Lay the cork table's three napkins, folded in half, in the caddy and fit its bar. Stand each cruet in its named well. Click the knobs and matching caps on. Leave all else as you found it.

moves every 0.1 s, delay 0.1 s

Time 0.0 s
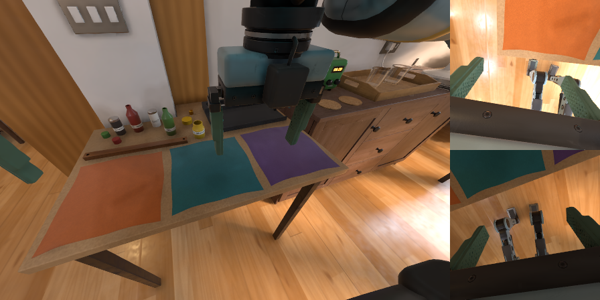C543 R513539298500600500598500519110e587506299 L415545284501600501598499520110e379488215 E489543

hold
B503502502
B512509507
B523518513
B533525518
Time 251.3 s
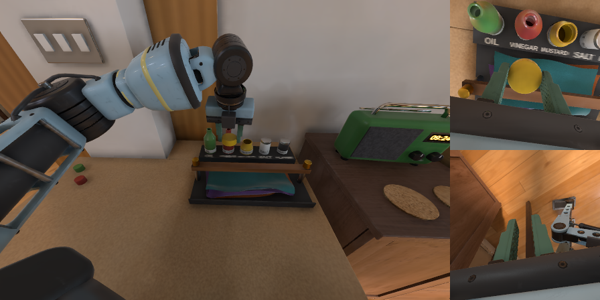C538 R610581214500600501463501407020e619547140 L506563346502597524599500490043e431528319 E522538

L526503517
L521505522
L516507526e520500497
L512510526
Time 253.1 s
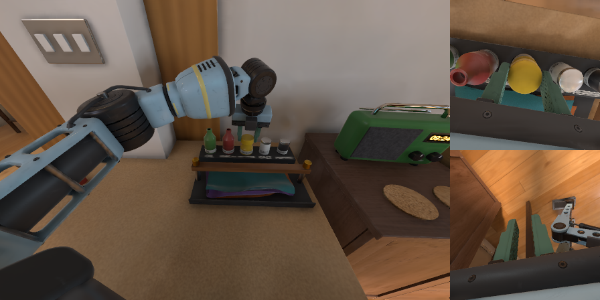C538 R610581214500600501463501407020e619547140 L520575363502597524599500490043e449533319 E522538

L500504500
L500503500
L500503500
L500503500
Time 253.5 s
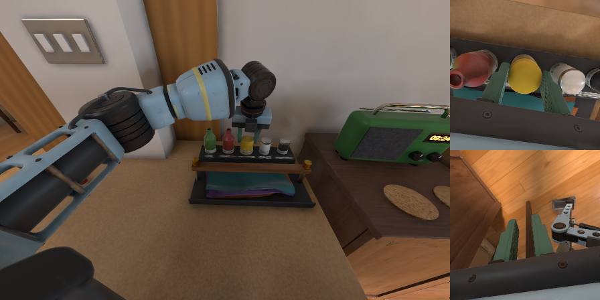C538 R610581214500600501463501407020e619547140 L520576363502597524599500490043e449534319 E522538

L500503500
L500503500
L500504500
L500505500
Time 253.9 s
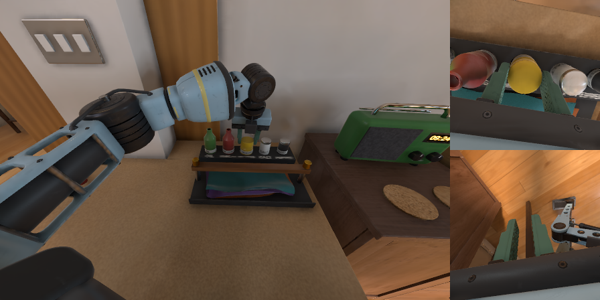C538 R610581214500600501463501407020e619548140 L521577363502597524599500490043e449535319 E522538

L500500500
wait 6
L500502500
L500503500
L500504501
L500505501
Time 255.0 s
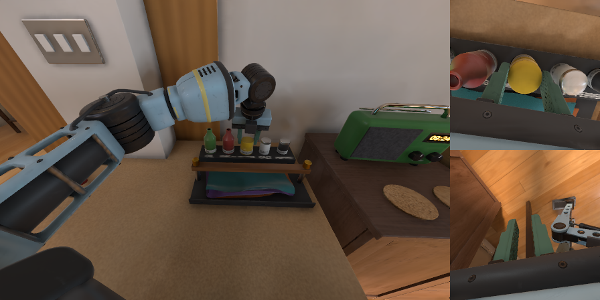C538 R610581214500600501463501407020e619548140 L521577363502597524599500490043e449535319 E522538

L500507501
L500508501
L500509501
L500509501
L500511501
L500512501
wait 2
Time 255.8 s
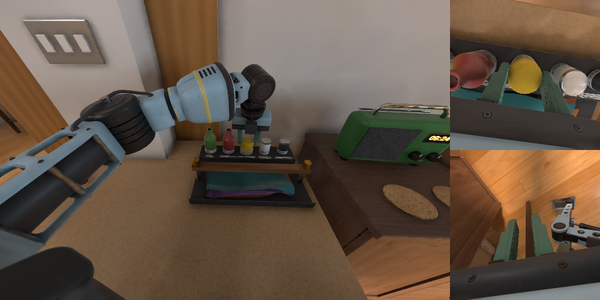C538 R610582214500600501463501407020e619548140 L521577363502597525599500490043e449535319 E522538

L500509501
L500505500
L500501500
L500498500
L500497500
hold
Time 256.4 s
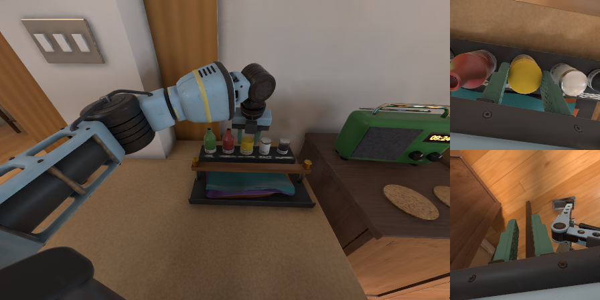C538 R610581214500600501463501407020e619547140 L520577362502597524599500490043e449535319 E522538

hold
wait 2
L500501500
L500502500
hold
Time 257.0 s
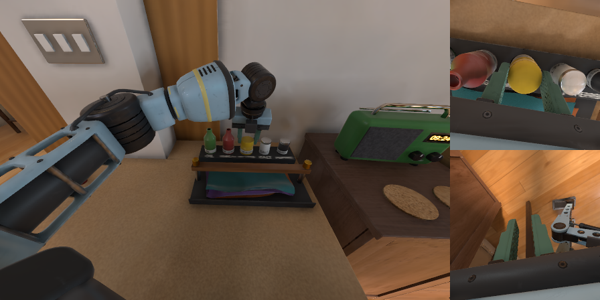C538 R610581214500600501463501407020e619547140 L521577363502597524599500490043e449535319 E522538

hold
hold
L500500500500500500510
L500500500500500500508
hold
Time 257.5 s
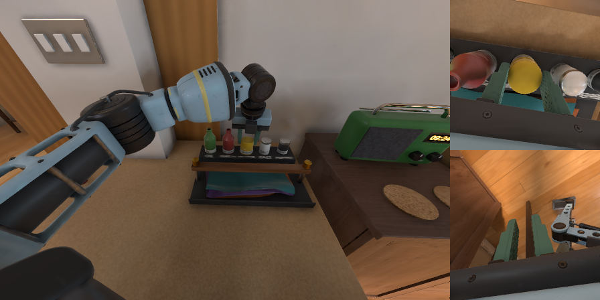C538 R610581214500600501463501407020e619547140 L521577363502597524599500490047e449535319 E522538

hold
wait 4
L499492497
L499482492
L497473483
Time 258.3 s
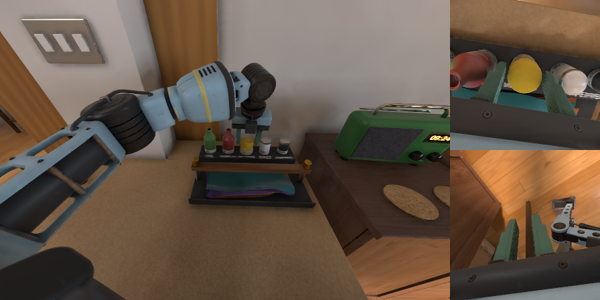C538 R610581214500600501463501407020e619547140 L520576362502597524599500490051e449535319 E522538

L494472475
L487475470e479486500
L479482469e474489501
L469490474e465496501
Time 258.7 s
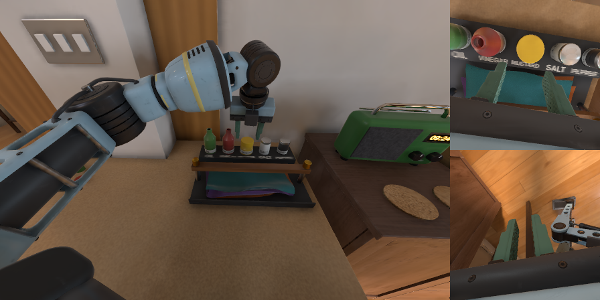C538 R610581214500600501463501407020e619547140 L518565352503597524599500490051e444529319 E522538

L462496481499499500500
L458499486499498500500
Re500501500 L457500489499498500500e457497495
L456500491500498500500e455492492
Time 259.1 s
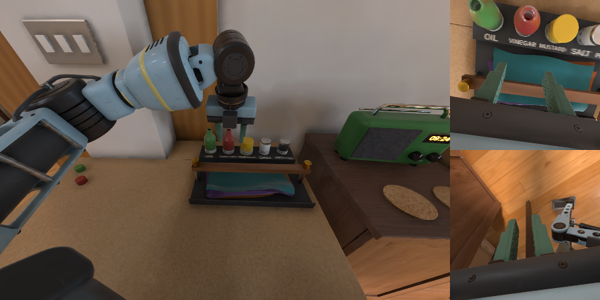C538 R610582214500600501463501407020e619548140 L503562343503597525600500491051e428529319 E522538

L455500492500498500500e457497491
L455501493499498501500e458502488
L456500494499498501500
L456500494499498500500
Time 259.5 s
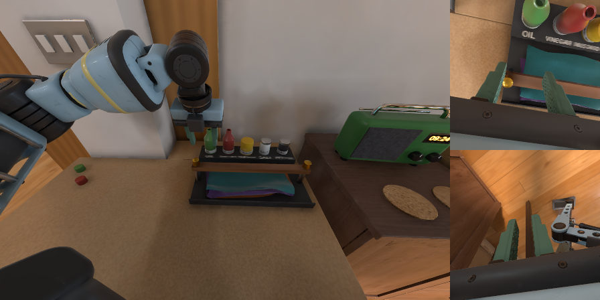C538 R610582214500600501463501407020e619548140 L484561340502597525600500494051e409528315 E522538

L456501494499498500500
L456503496
L456504496500498501500
L456504496
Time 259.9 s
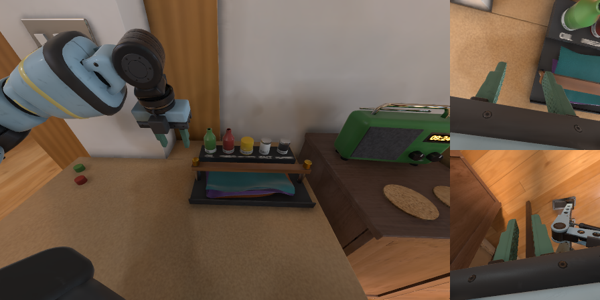C538 R610581214500600501463501407020e619548140 L464562337501597524600500496051e392531307 E522538

L457505497500498500500
L456506497499498500500
L456507498499498500500
L457507498
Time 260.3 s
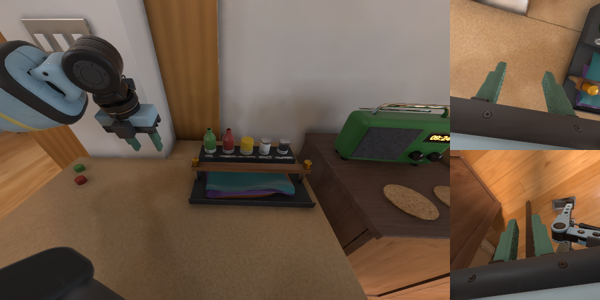C538 R610581214500600501463501407020e619548140 L445564336500597524600500499051e377535296 E522538

L457507497500499500500
L457508497500498500500
L457509497
L458510497500498500500
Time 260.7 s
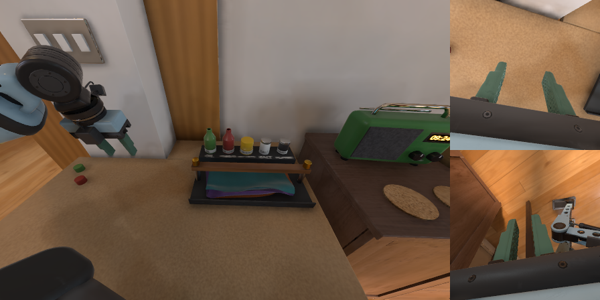C538 R610581214500600501463501407020e619548140 L426567335500597524600499501051e365539282 E522538

L458511496
L458512496
L459515496500499501500
L461519496e489506469
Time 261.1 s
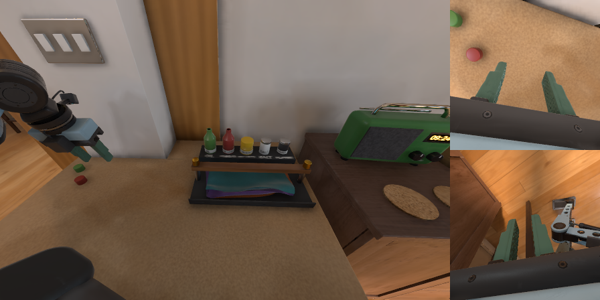C538 R610581214500600501463501407020e619548140 L408572333500597524600499503051e357541266 E522538

L464521496500499500500e492507471
L468521496e494505474
L474519496500499500500e496503480
L481514498
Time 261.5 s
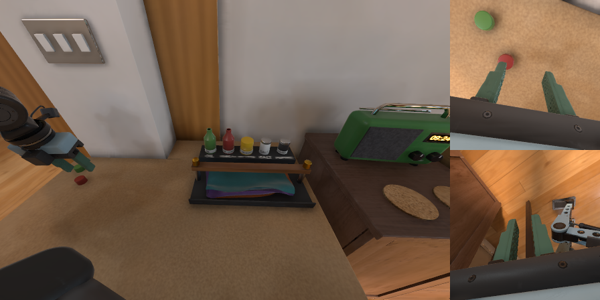C538 R610581214500600501463501407020e619548140 L392580331499597524600500504051e353544254 E522538

L487509499
L494505499
hold
L500500500
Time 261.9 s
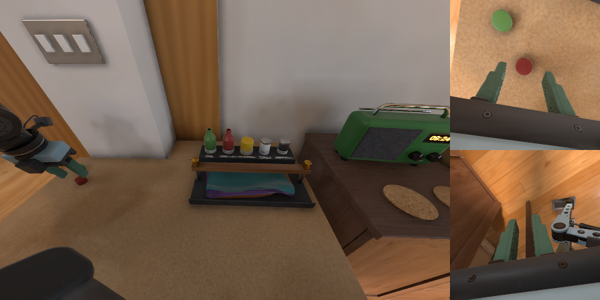C538 R610582214500600501463501407020e619548140 L386585331499597525600500505051e353544249 E522538

hold
L500500500500500500486
L500503501
L500507502
L500511502
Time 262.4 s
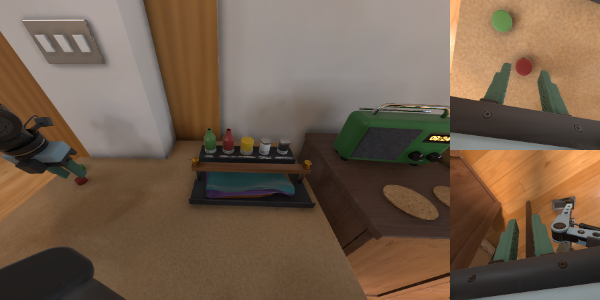C538 R610582214500600501463501407020e619548140 L386586331499597525600500505037e353544249 E522538

L500513503
L499512503
L499511503
L500508502
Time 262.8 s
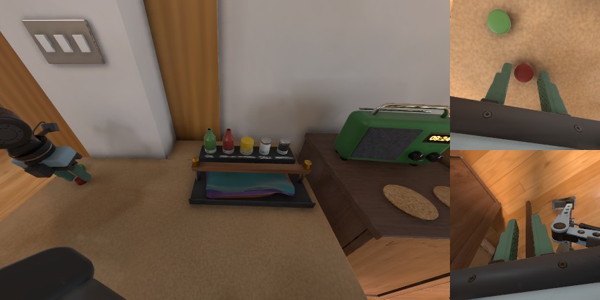C538 R610582214500600501463501407020e619548140 L386591332499597525600500505037e353544250 E522538

L500505501
hold
L500501500
hold
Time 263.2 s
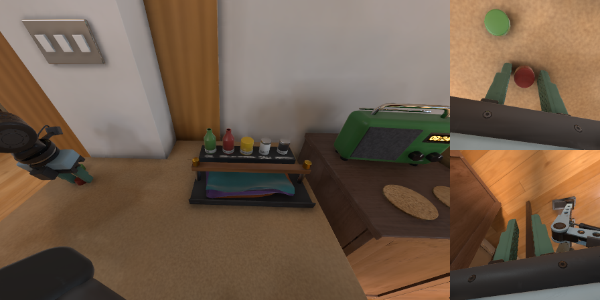C538 R610582214500600501463501407020e619548140 L386593333499597525600500505037e353544250 E522538

hold
L500500500500500500462
hold
hold
hold
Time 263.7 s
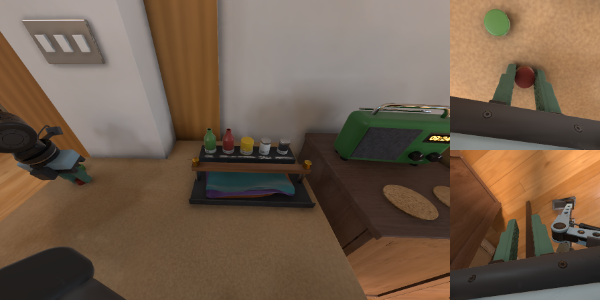C538 R610582214500600501463501407020e619548140 L386593333499597525600500505026e353544250 E522538

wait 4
L501492500
L502483501
L506474501
L512469502e502501512
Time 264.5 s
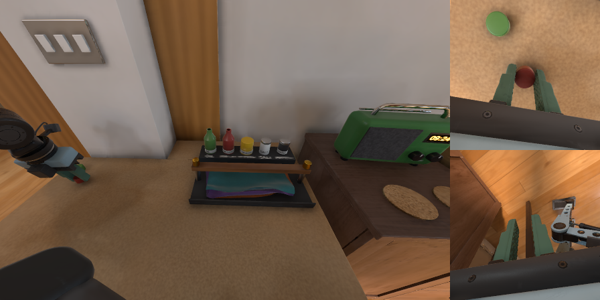C538 R610582214500600501463501407020e619548140 L386590333499597525600500505026e353544250 E522538

L520471502499501500500e504501519
L527476503
L531481503500501500500
L533483503500502500500
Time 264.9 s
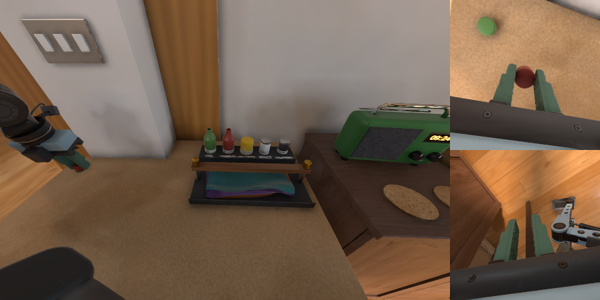C538 R610581214500600501463501407020e619548140 L394577334499597524600500504026e354543257 E522538

L534485503500502500500
L534486504500502500500
L535487504500502500500
L535488503500502500500
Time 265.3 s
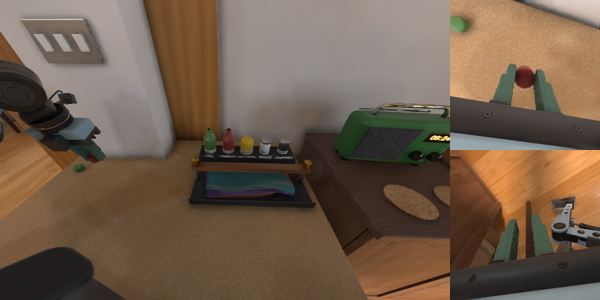C538 R610581214500600501463501407020e619548140 L409571335500597524600500501026e358541269 E522538

L536489503500503500500
L536489503500503500500
L536490503500503500500
L536491503500503500500e520491527
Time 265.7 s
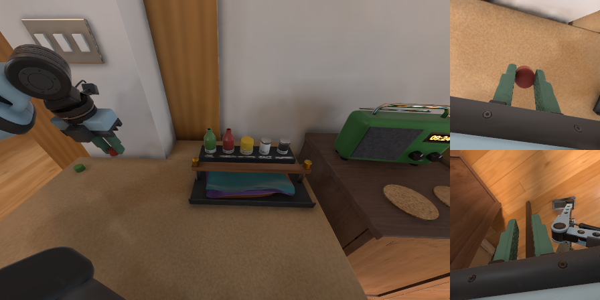C538 R610581214500600501463501407020e619548140 L424566336500597524600500497026e365539282 E522538

L536492504500503500500
L536492504501502500500
L537494504500502500500
L537493504500503499500
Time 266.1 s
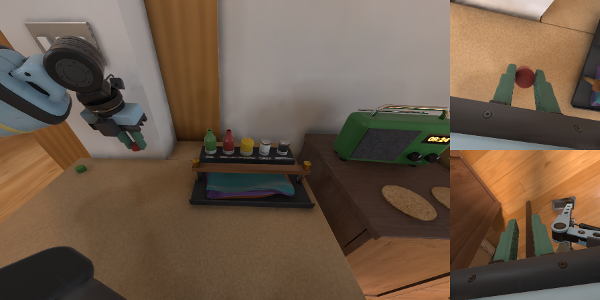C538 R610583214500600501463501407020e619548140 L440563338501597524600501493026e375537294 E522538

L537494505500503499500
L536494506501503500500
L536495506501503500500
L537495506500503500500
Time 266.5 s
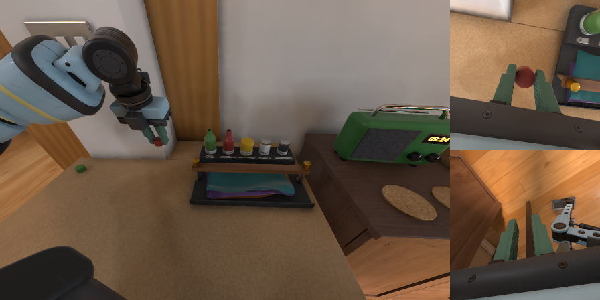C538 R610582214500600501463501407020e619548140 L456560340503597524599500489026e387535305 E522538

L537495508500503500500
L536496509500503500500
L536496510500503499500
Re501500500 L535497512501503499500e528483509
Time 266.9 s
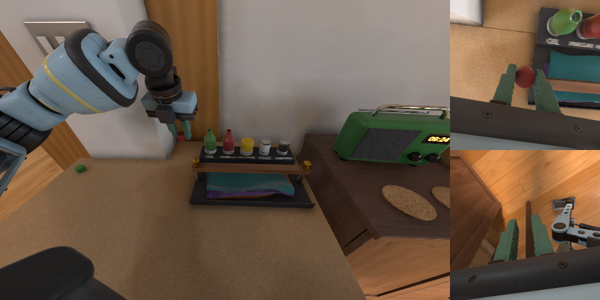C538 R610582214500600501463501407020e619548140 L472558344503597524599500485026e401533313 E522538

Re501500500 L535497514501503500500e530482507
L534496514500503500500
L533499517500503500500
L532500520501503499500
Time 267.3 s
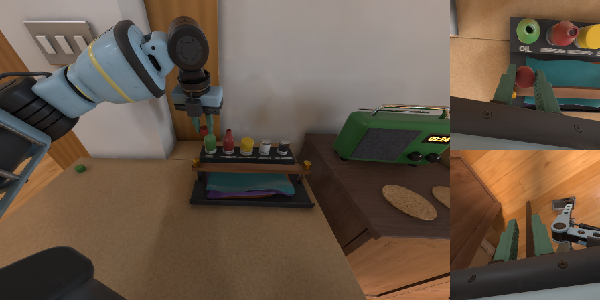C538 R610582214500600501463501407020e619548140 L488557349504597523598500481026e415527317 E522538

L529501523501502499500
L525503525500502500500
L520507522500502500500
L514511517501502500500
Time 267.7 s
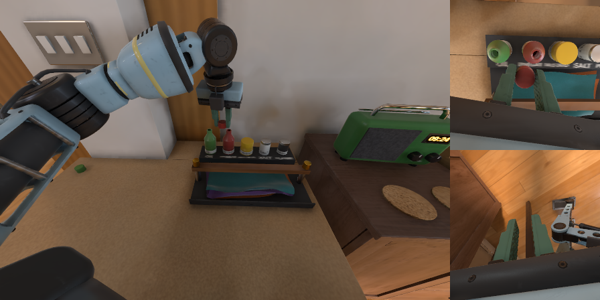C538 R610582214500600501463501407020e619548140 L500557359506597523597500477026e429527319 E522538

L506512509
L502510503
L500506500
hold
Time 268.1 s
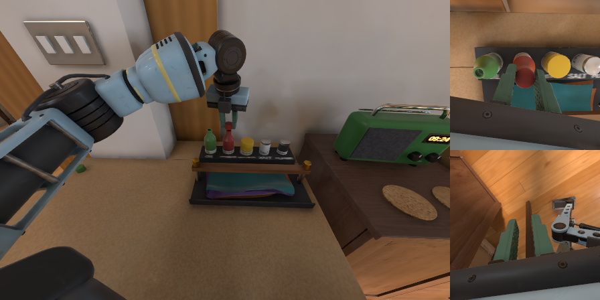C538 R610582214500600501463501407020e619548140 L504562363506597524597500475026e433529319 E522538

hold
hold
L500501500
L500502501e500497500
L500503501
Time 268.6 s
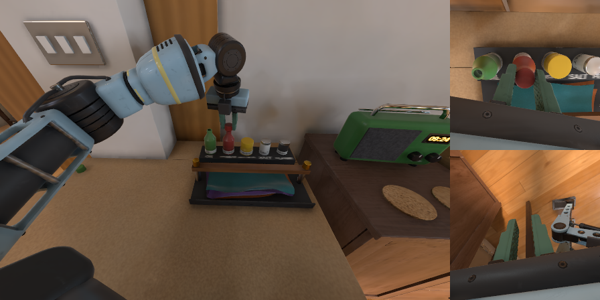C538 R610582214500600501463501407020e619548140 L504563363506597524597500475026e433530320 E522538

L500502500
L500502500
L500503500
L500504500
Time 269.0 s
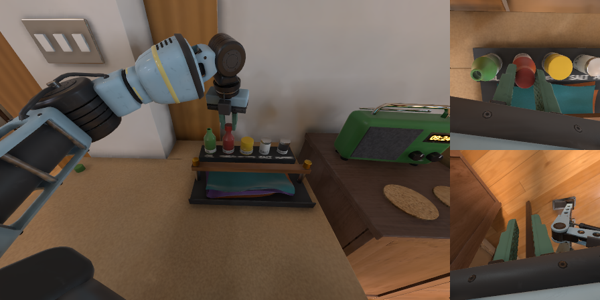C538 R610581214500600501463501407020e619548140 L504563363506597524597500475026e433528319 E522538

L500503500
L500503500
L500503500
L500504500
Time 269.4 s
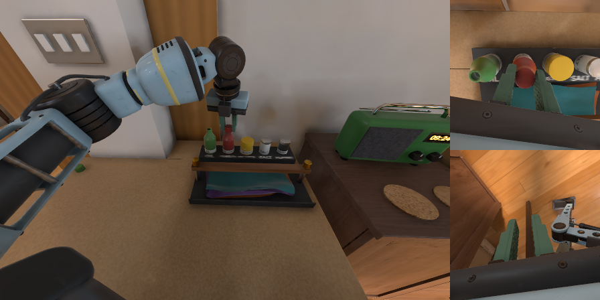C538 R610581214500600501463501407020e619548140 L504564363506597524597500475026e432529319 E522538

L500503500
L500503500
L500503500
L500505500
L500506500
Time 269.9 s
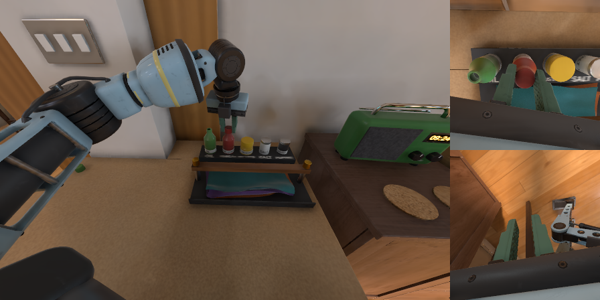C538 R610581214500600501463501407020e619548140 L504565363506597524597500475026e432530320 E522538

L500500500
hold
hold
hold
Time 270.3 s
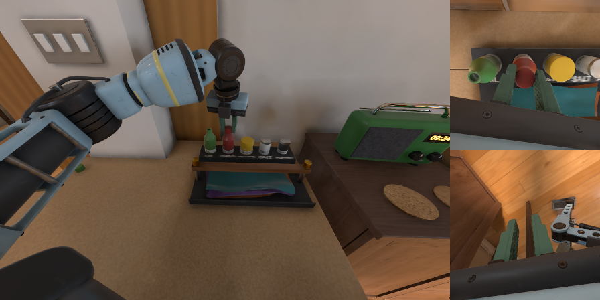C538 R610581214500600501463501407020e619548140 L504565363506597524597500475026e432530319 E522538

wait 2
L500501500
L500502500
L500503500
L500504500
L500506500
L500507501
L500508501
L500509501
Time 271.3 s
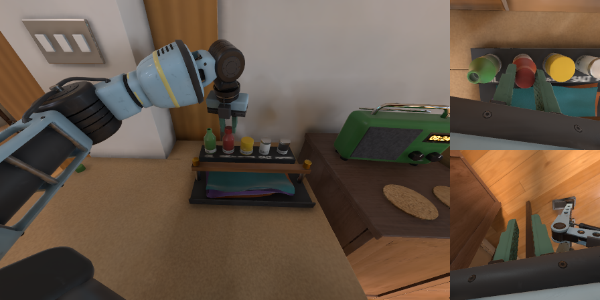C538 R610581214500600501463501407020e619548140 L504566364506597524597500475026e432530320 E522538

L500510501
L500511501
L500512501
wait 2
L500509501
L500505500
L500501500
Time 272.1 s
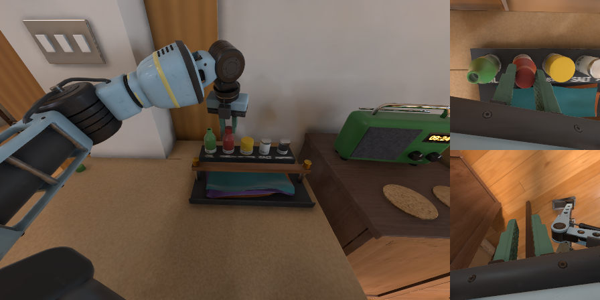C538 R610581214500600501463501407020e619548140 L504566364506597525597500475026e432530320 E522538

L500498500
L500497500
hold
hold
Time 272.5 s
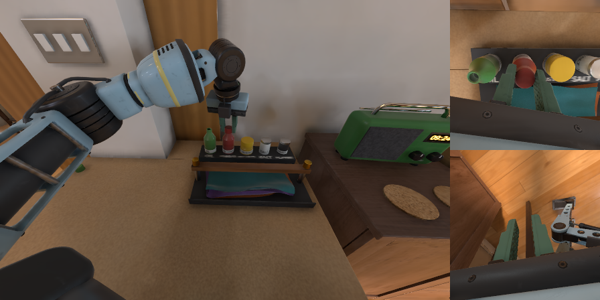C538 R610581214500600501463501407020e619548140 L504565363506597524597500475026e432530319 E522538

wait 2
L500501500
L500502500
L500502500
hold
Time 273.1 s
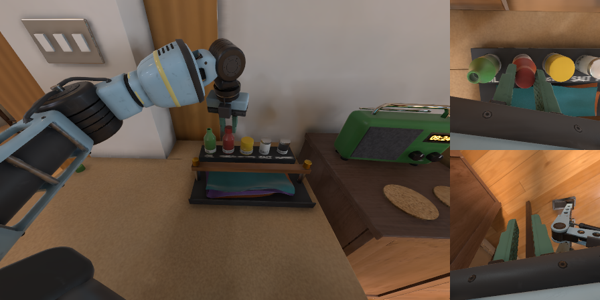C538 R610581214500600501463501407020e619548140 L504565363506597524597500475026e432530320 E522538

hold
L500500500500500500514
hold
hold
hold
